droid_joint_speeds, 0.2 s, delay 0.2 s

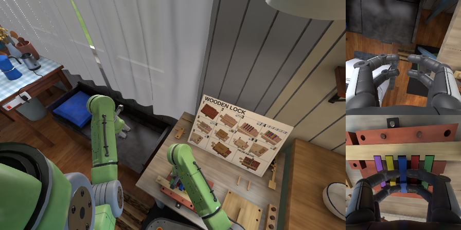R joints -42 0 11 92 121 141 92, 347 22 859, -4 -13 -99, 26 96 -14, 10, tips 18 -13 129, 18 13 130, -18 13 131, -18 -13 130. L joints 26 -25 70 65 44 -125 101, 455 381 981, 15 7 -99, -11 -99 -9, 15, tips 18 15 131, 18 -16 130, -18 -16 131, -18 16 131. Torso joints 816. Base. Camera 107 20 1656, 61 15 -78, 24 -97 0

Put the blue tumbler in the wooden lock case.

[0.12, -0.15, -0.14, 0.26, 0.54, -0.54, 0.29, 1.00, 0.000, 0.000, 0.000, 0.000, -0.005, -0.006, 0.000, 0.000, 0.000, 0.000, 0.000, 0.000, 0.00, 0.01, -0.01, -0.01, 0.00, 0.00, 0.00, 0.88, 0.000, 0.000, 0.000, 0.000, 0.000, 0.000, 0.000, 0.000, 0.000, 0.000, 0.000, 0.000, 0.000, 0.000, 0.000, 0.00]
